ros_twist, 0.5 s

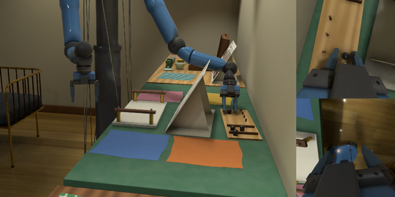R 527 -142 914, 0 0 -100, 0 -100 0, 94. L 493 567 829, 52 -16 -84, -28 -96 0, 44. Base. Camera 2116 -130 1338, -95 17 -26, 17 99 2

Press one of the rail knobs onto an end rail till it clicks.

right_twist: {linear: {x: 0.000, y: 0.000, z: 0.000}, angular: {x: 0.00, y: 0.00, z: 0.00}}
right_gripper: {position: 0.094}
left_twist: {linear: {x: 0.000, y: -0.001, z: 0.001}, angular: {x: 0.00, y: -0.02, z: -0.01}}
left_gripper: {position: 0.000}
cmd_vel: {linear: {x: 0.000, y: 0.000}, angular: {z: 0.000}}
